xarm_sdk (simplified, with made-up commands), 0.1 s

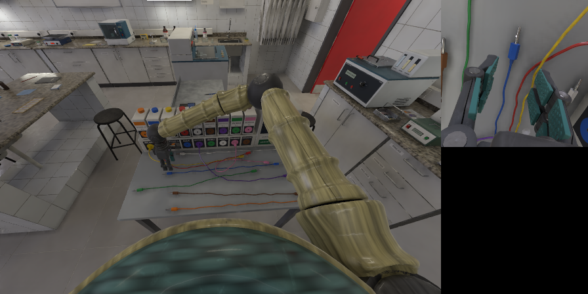R 640 253 99, 0 3 -100, 100 -2 0, 52. Camera 129 -5 777, 67 -5 -74, -7 -100 0
arm.set_servo_cartesian([640.4, 253.2, 99.1, 179.8, -1.8, 88.6])
arm.set_gripper_position(397)

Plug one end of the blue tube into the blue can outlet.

arm.set_servo_cartesian([636.1, 242.5, 83.4, 179.9, -1.1, 91.8])
